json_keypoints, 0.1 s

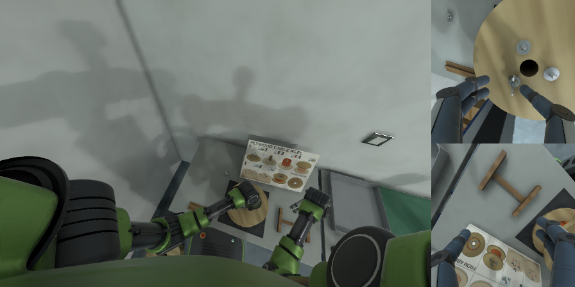R 352 -422 188, 0 0 -100, -56 83 0, 112, tips 0 -65 145, 12 64 147, -12 64 147. L 305 -106 153, 2 27 -96, -6 -96 -27, 50, tips 0 36 145, 12 -31 146, -12 -31 146. Base. Camera 102 10 1033, 55 9 -83, 15 -99 0
{"right": {"points": [352.7, -421.9, 307.8, 389.1, -476.2, 187.5, 315.5, -367.0, 188.1], "thumb": [0.0, -65.0, 145.5], "index": [11.5, 63.8, 146.8], "middle": [-11.5, 63.8, 146.9]}, "left": {"points": [302.3, -137.6, 268.2, 302.3, -139.5, 143.2, 306.8, -72.1, 161.9], "thumb": [0.0, 36.5, 144.6], "index": [11.5, -30.9, 146.3], "middle": [-11.5, -30.5, 146.1]}, "base": [0.0, 0.0, 0.000]}

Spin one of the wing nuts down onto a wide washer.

{"right": {"points": [352.8, -422.2, 307.7, 389.4, -476.6, 187.4, 315.4, -367.0, 188.0], "thumb": [0.0, -64.8, 145.9], "index": [11.5, 63.9, 146.7], "middle": [-11.5, 63.9, 146.9]}, "left": {"points": [292.8, -132.3, 268.8, 292.5, -134.5, 143.3, 297.3, -63.9, 163.6], "thumb": [0.0, 35.9, 145.1], "index": [11.5, -33.6, 146.2], "middle": [-11.5, -33.4, 146.0]}, "base": [0.1, 0.0, 0.000]}
